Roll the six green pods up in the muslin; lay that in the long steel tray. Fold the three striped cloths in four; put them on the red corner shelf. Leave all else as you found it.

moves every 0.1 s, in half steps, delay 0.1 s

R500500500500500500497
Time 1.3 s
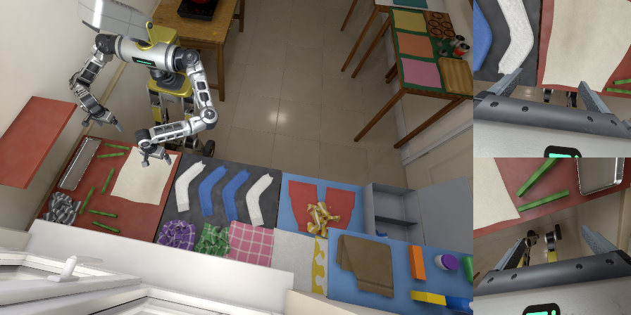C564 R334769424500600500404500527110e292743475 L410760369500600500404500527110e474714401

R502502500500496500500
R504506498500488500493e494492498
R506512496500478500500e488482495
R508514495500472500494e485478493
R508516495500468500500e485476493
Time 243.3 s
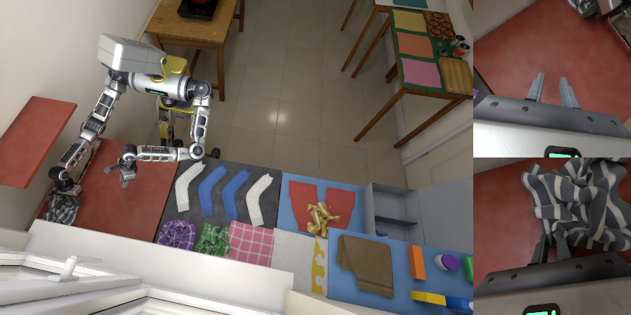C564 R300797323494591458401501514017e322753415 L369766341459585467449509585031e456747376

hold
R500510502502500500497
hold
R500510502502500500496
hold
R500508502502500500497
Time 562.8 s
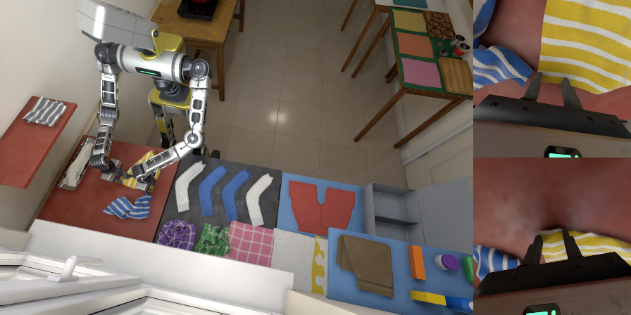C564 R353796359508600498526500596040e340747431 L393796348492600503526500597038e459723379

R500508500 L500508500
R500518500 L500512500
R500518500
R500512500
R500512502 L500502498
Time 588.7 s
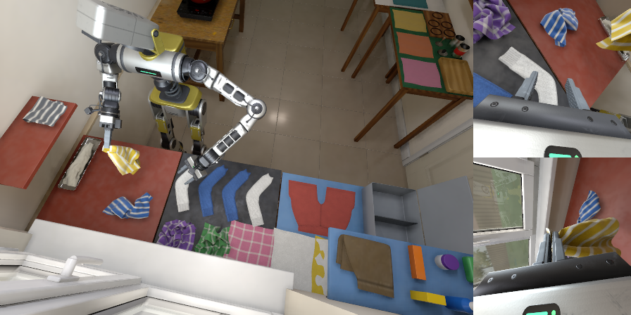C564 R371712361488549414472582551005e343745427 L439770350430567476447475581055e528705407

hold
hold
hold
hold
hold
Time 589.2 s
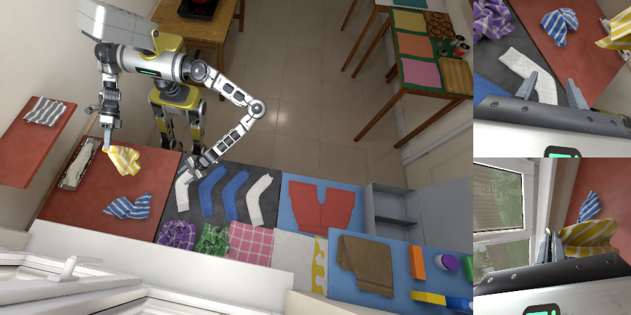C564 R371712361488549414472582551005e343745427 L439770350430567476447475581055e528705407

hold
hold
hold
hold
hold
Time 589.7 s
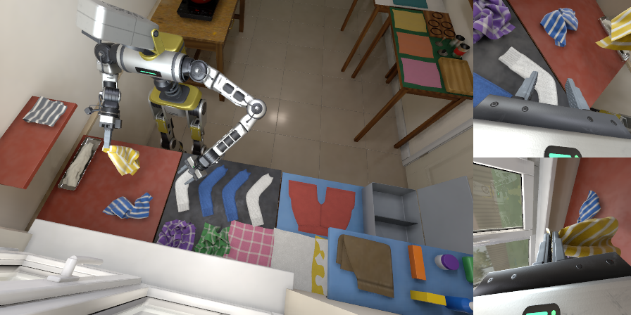C564 R371712361488549414472582551005e343745427 L439770350430567476447475581055e528705407

hold
hold
hold
hold
hold
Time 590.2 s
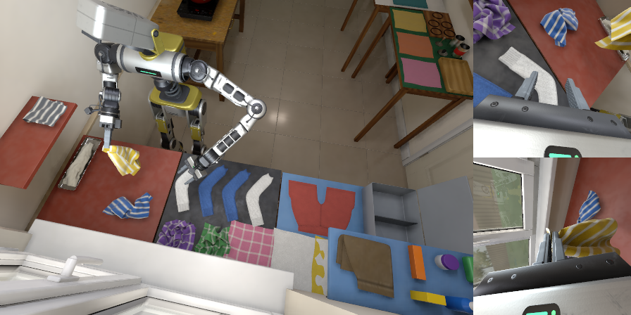C564 R371712361488549414472582551005e343745427 L439770350430567476447475581055e528705407

hold
hold
hold
hold
hold
hold
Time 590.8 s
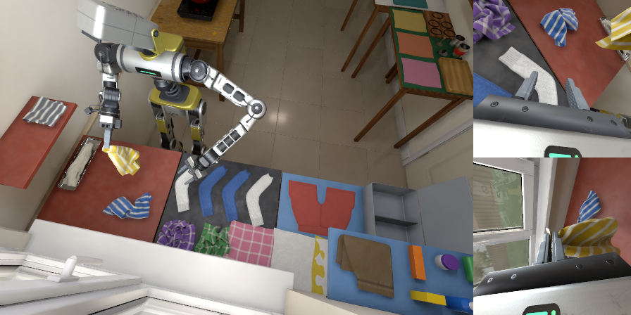C564 R371712361488549414472582551005e343745427 L439770350430567476447475581055e528705407

hold
L487496509494498502500
L473490518488498507496
L466488525487498511500
L460486529485498511500
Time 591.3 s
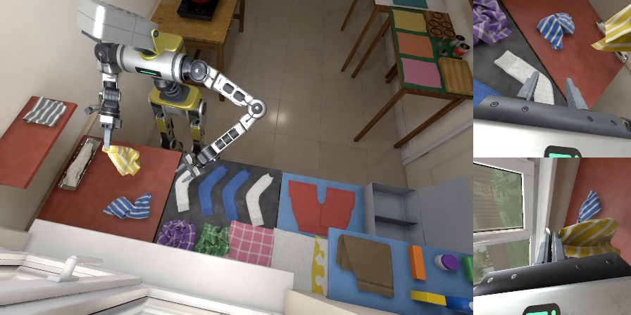C564 R371712361488549414472582551005e343745427 L435768352428563471447478582051e528705407

L456484531485498513497
L456484531485498513500
L454484533483498513497
L450482534481498513500
L448482532479496514500
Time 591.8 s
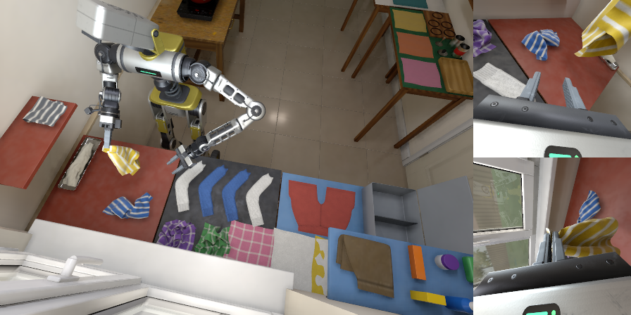C564 R371712361488550414472582551005e343745427 L423764362422549461448484584045e528712411

L444484526479494514500
L439488519479494514500
L436492507481496511500
L434496501481496509497
L432496499481496509500
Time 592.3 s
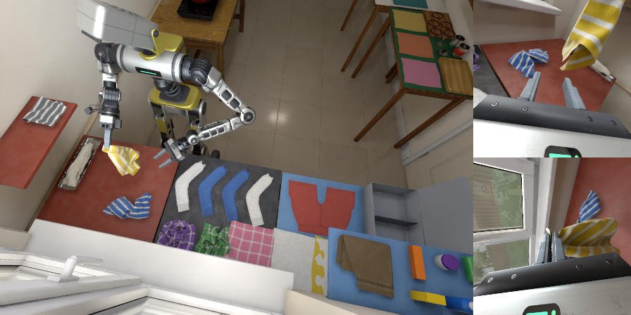C564 R371712361488550414472582551005e343745427 L406760366419530450446494584044e518736423

L436496499483496509500
L450496500487496509500
L466496501492496507500
L482498501496498502500
hold
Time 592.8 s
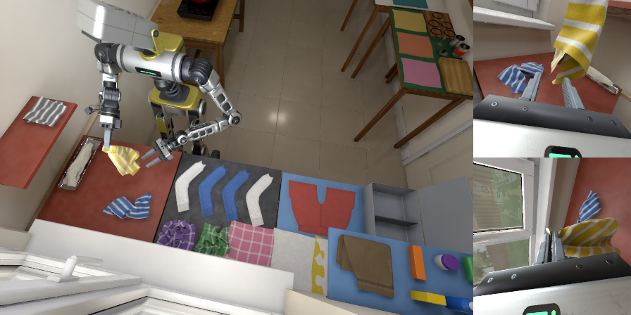C564 R371712361488549414472582551005e343745427 L392759366419518444443500582042e501751430

hold
hold
L480506495
L461510489
L459510483
L466508480500500500497
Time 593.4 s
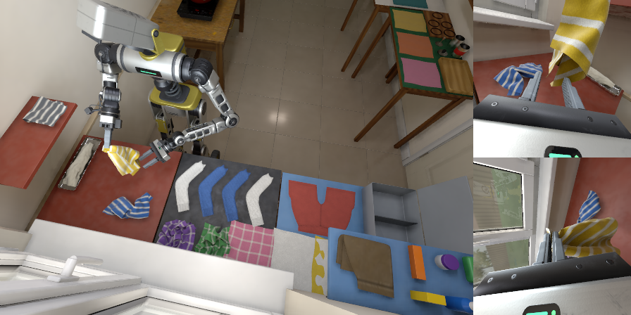C564 R371712361488549414472582551005e343745427 L388761365419518444443500582042e496754429

L473506482500500500497
L475504484500502500461
L481502487
L491502493
hold
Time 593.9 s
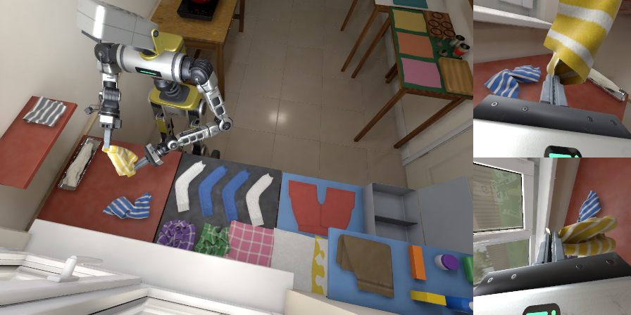C564 R371712361488549414472582551005e343745427 L380762360419517445444500583002e489755424

L498500500
hold
hold
hold
hold
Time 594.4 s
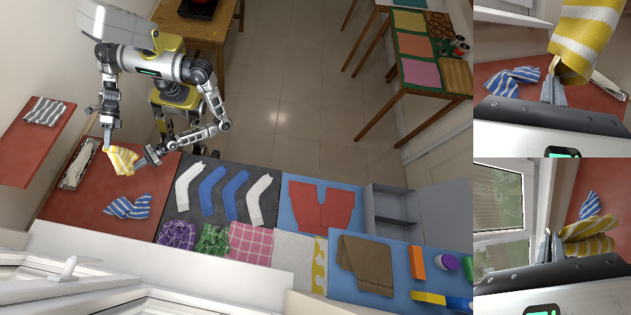C564 R371712361488549414472582551005e343745427 L380762360419518445444500583002e488755424

hold
hold
hold
hold
hold
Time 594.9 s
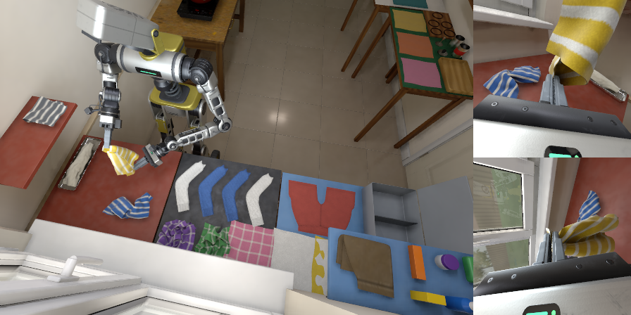C564 R371712361488549414472582551005e343745427 L380762360419518445444500583002e488755424

hold
hold
hold
hold
hold
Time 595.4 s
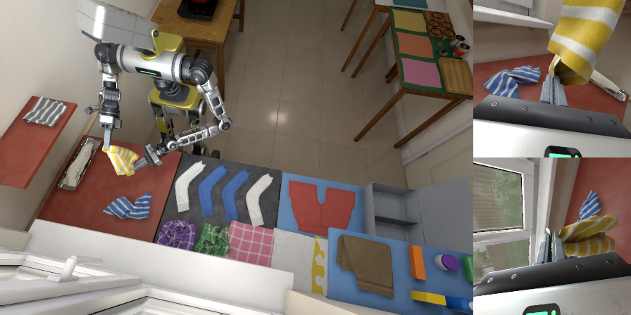C564 R371712361488549414472582551005e343745427 L380762360419518445444500583002e488755424

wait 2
R498502498502500498500 L510496497498498494500
R496506498502502496500 L520490495493498488500
R492510497502504494500 L527486492491498483500
R490512495501504492500 L531482490488500479500
R488514495501504492500 L533480488488500477500
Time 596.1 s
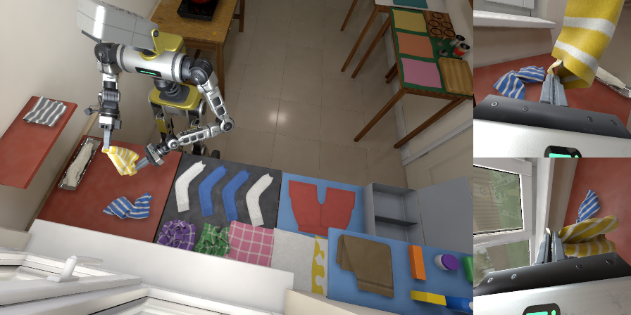C564 R370713361488551415475582552005e343746428 L383760359421522443443508582002e492753422

R488514495501504492500 L531480488488498477500
R488512495501504492500 L525480488488498475500
R488514495502504494500 L521480486488498475500
R488514495502506494500 L515484487490498477500
R490512495502506494500 L511488487490498477500
